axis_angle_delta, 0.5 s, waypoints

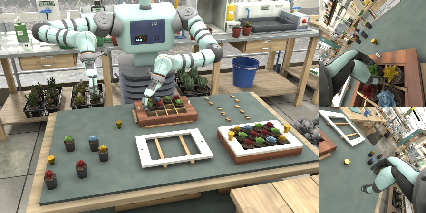R 498 -301 174, 0 0 -100, 100 -1 0, 51, tips 13 8 104, 18 71 105, 3 71 105. L 500 -71 61, 0 0 -100, -70 71 0, 32, tips 13 -15 105, 17 -60 105, 3 -59 105. Base. Camera 1617 -262 699, -85 18 -49, 21 98 0

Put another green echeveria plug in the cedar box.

right position: 6.6 -3.9 -2.4; gripper: 5.8; thumb: 0.0 -0.4 0.0; index: 0.0 0.3 0.0; middle: 0.0 0.3 0.0
left position: 0.0 0.0 -0.1; gripper: 3.5; thumb: 0.0 0.2 0.0; index: 0.0 -0.1 0.0; middle: 0.0 -0.2 0.0
base: 0.0 0.0 0.0
